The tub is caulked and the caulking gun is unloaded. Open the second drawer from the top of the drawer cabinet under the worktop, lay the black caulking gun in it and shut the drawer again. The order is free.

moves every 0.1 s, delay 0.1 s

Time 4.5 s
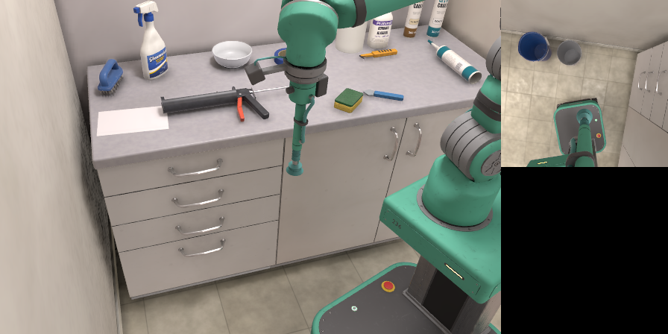C541 R525655419500600500444500583040e616566447

hold
R499504504501500501500
R498512511504501502500
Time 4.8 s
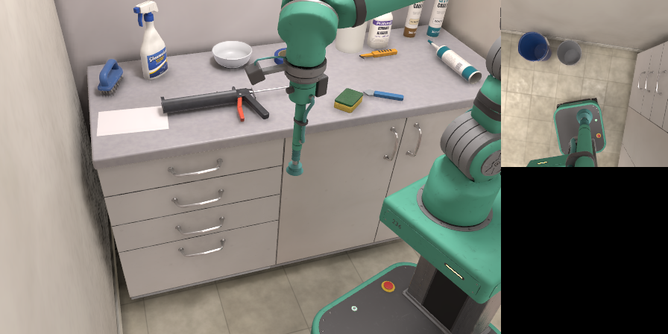C541 R525656420500600501444499583040e617566447

R496522520507501503500
R493531528510501504500
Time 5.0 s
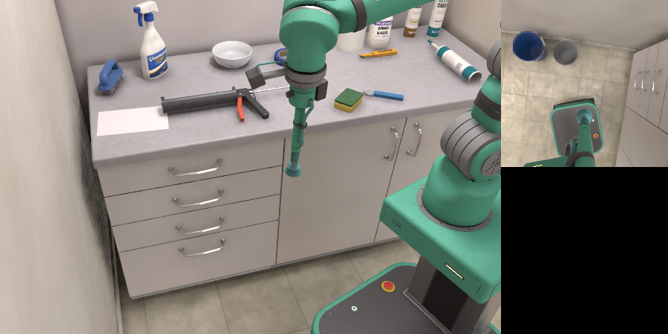C541 R524661424498600506445494583040e617566447

R492537534512502505500
R492539536513503506500
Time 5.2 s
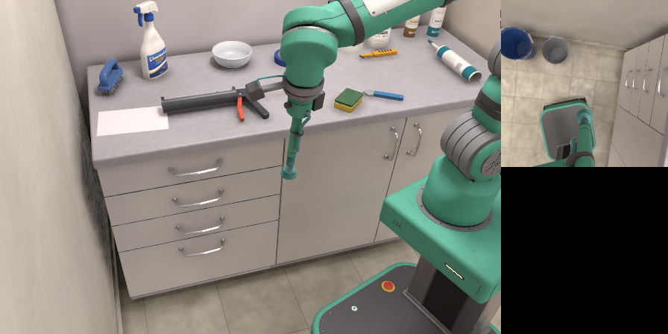C541 R523669431494599514446485583040e616567447

R492540536513502507500
R492540535513502507500
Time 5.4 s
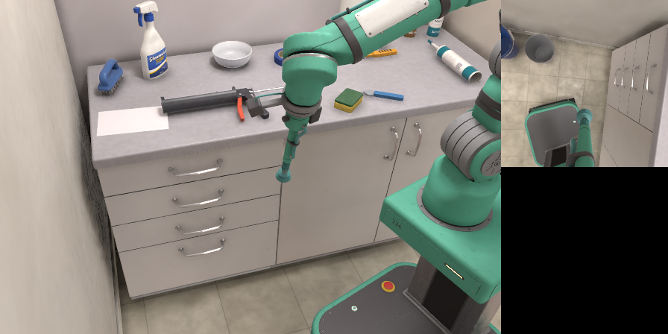C541 R521678439490597524449475582040e614568446

R492540536513502507500
R492540536513502506500
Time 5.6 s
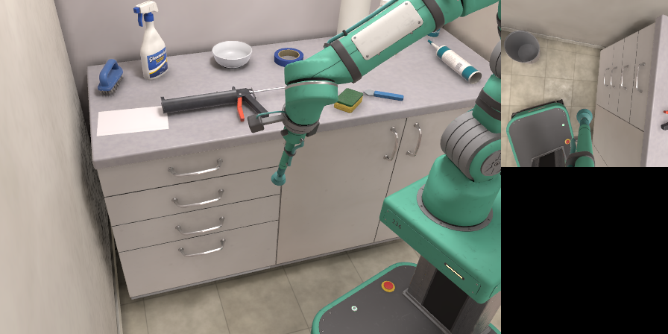C541 R519687447486593533452465580040e611570445

R492540536514502506500
R492541536514502507500
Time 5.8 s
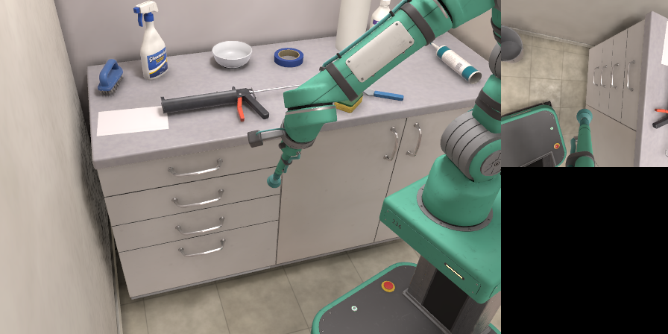C541 R517696455483589542455455577040e606573444

R492540535513502507500
R492539535513502507500
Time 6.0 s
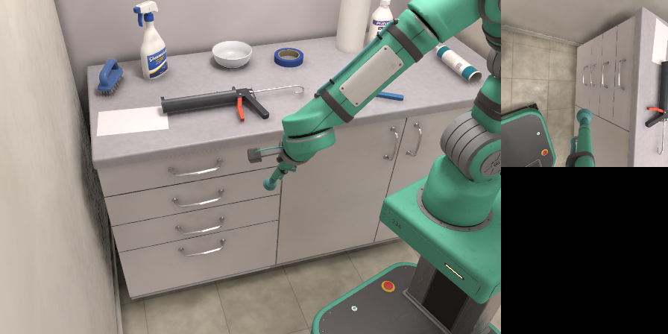C541 R515705462480584551458446573040e600576442

R492540536513502507500
R493540536513502507500
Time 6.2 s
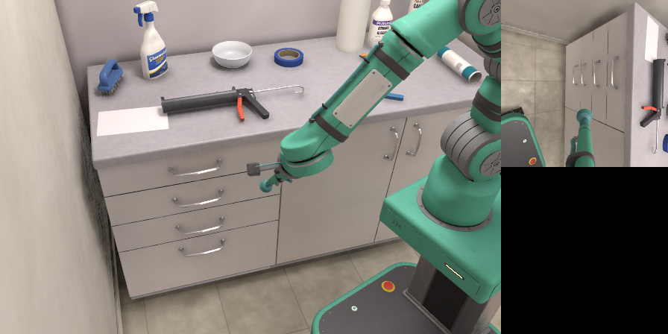C541 R513716472476576561463435567040e592582441

R492540536513502507500
R492540536514501507500
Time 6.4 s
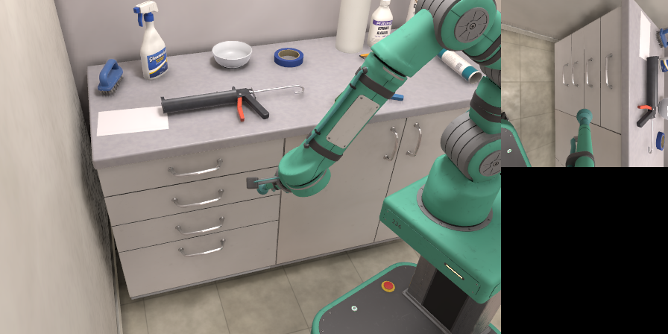C541 R511725480474568568467427560040e584589440

R492540537514501507500
R492540537513502507500
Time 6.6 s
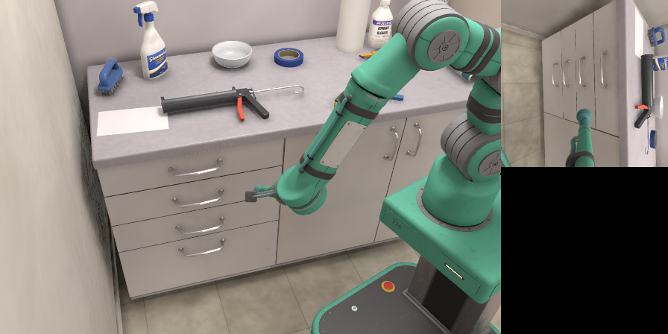C541 R510732486473562573470422555040e576599439

R492537535512502506500
R493534532512501506500
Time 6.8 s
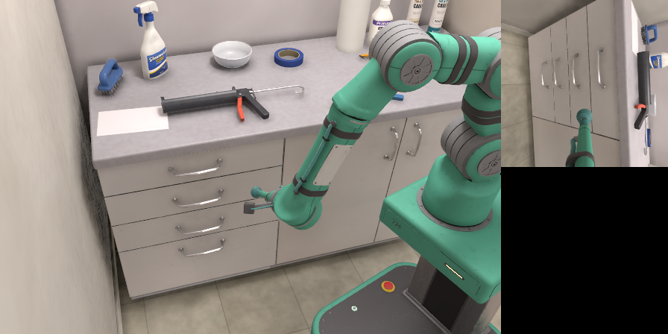C541 R508740493472554579474416548040e568610439

R494531529511501506500
R495529527510501506500
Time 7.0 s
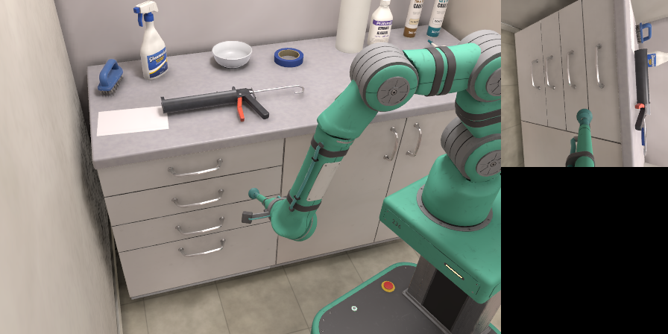C541 R507747500471547584478412542040e562621440

R494526525509501505500
R495525525509501504500
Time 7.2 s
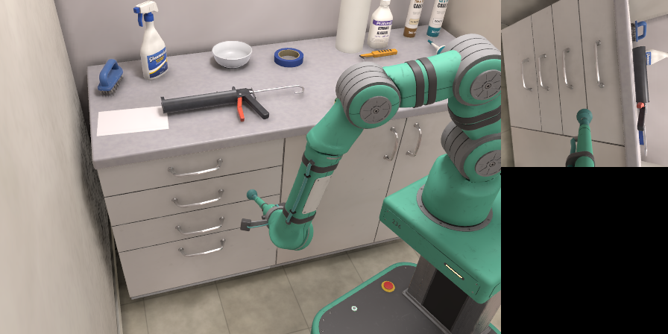C541 R505754505470540587482408536040e557631442

R495524523509501504500
R496524522508501504500
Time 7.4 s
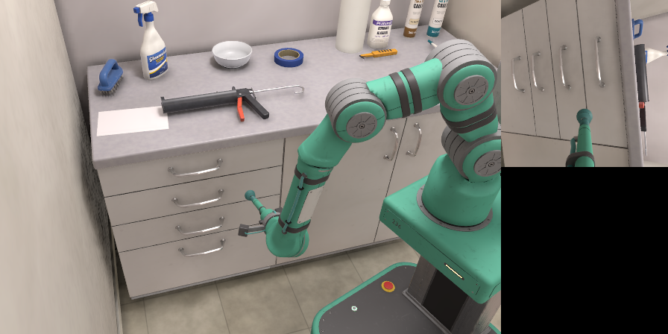C541 R504761511470531590486405528040e553641444

R496523521507500504500
R496523521507500504500
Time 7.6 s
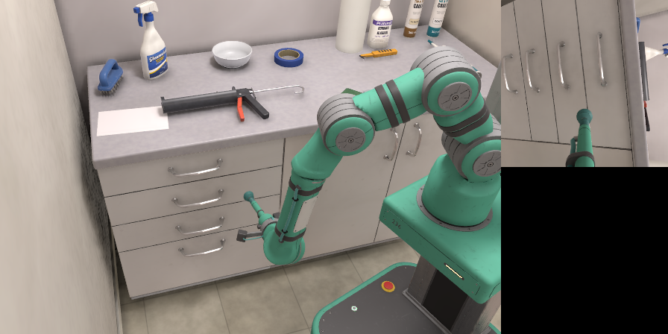C541 R503766516470526592488403523040e551651446

R495523520507500504500
R495522520507501504500
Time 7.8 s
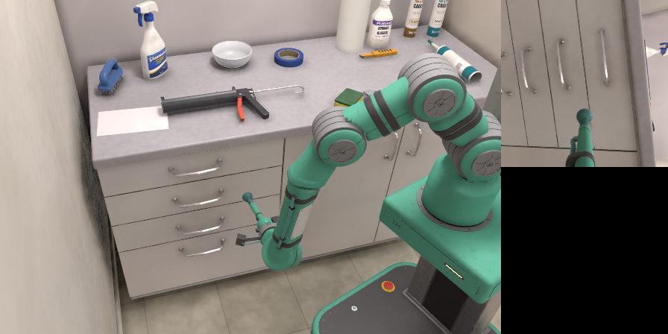C541 R501771520470520593492402518040e549660448

R496521520507501503500
R496520520506500503500
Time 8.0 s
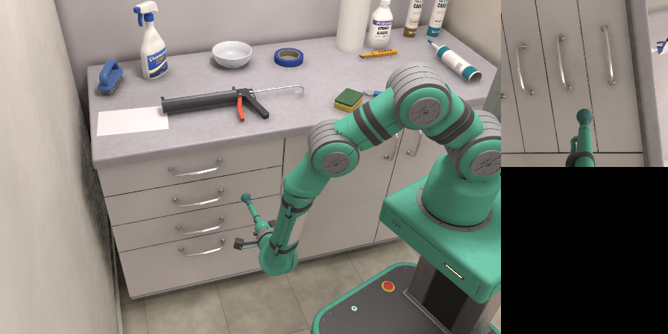C541 R501775524471515594493401514040e548670451

R496519519506500503500
R496518519506500502500
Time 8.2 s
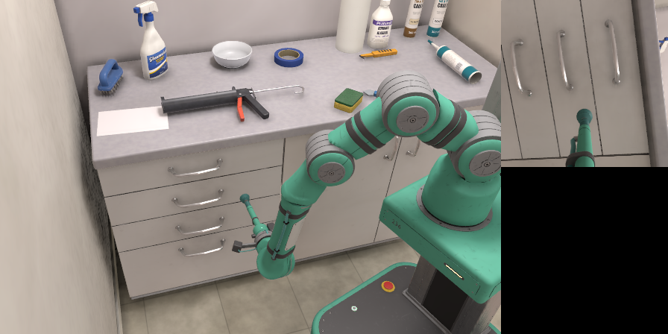C541 R499780529471509595496400508040e548679454

R496518519505500502500
R495515522505500503500
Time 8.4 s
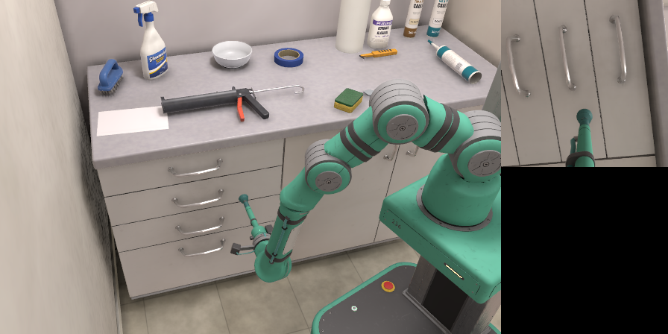C541 R498784533472505596498400504040e549687456

R495513524505500503500
R494509526e522532514
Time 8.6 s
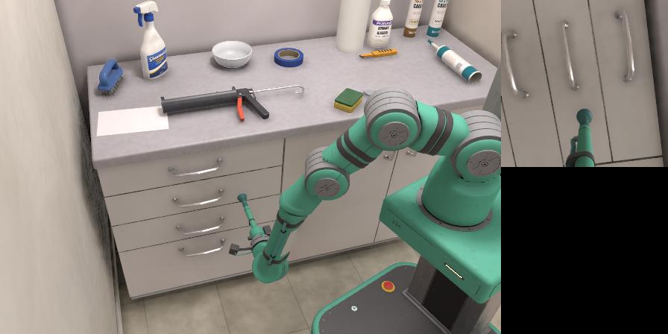C541 R497787539472500596500400500040e550694460

R493504527501499500460
R493500526
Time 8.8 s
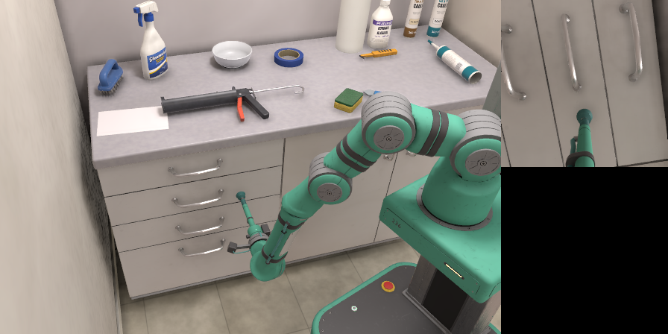C541 R496787543472500596500400500040e555699463

R495500520
R496499513
